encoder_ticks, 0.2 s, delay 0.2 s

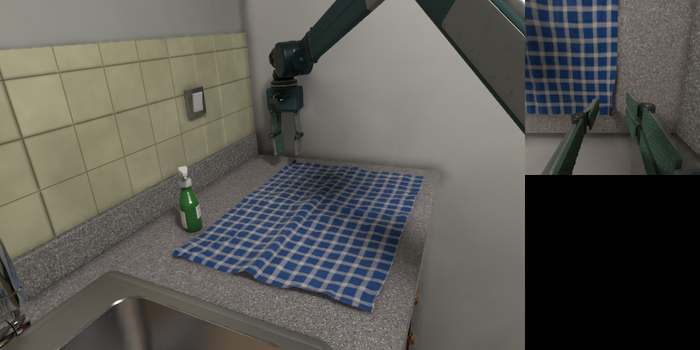R joints 17 52 111 0 91 47, 1052 -316 78, -2 1 -100, 90 43 -1, 58. Torso joints 179. Camera 89 418 454, 78 -50 -36, -56 -82 -8
2245,2637,3314,2052,3084,2586,58,179

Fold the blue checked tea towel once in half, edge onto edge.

2250,2653,3310,2051,3073,2586,61,179
